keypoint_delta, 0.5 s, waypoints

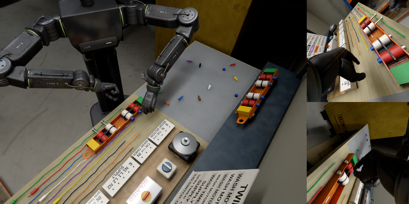R -184 778 619, 44 82 -36, 64 0 77, 0, tips 10 33 102, 16 44 106, 5 37 60, -8 34 53, -18 33 48. L -19 807 573, 11 99 3, 48 -8 87, 18, tips 13 -18 104, 13 -61 105, 5 -36 62, -8 -34 55, -18 -32 50. Base. Camera 1748, 1 79 61, 100 -1 0

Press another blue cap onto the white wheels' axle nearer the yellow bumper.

R501498499496502498502502505t503509496i501487494m500500497r500500498l500500498 L615506530542483523564490507t500500500i500500500m500500500r500500500l500500500 B500500499
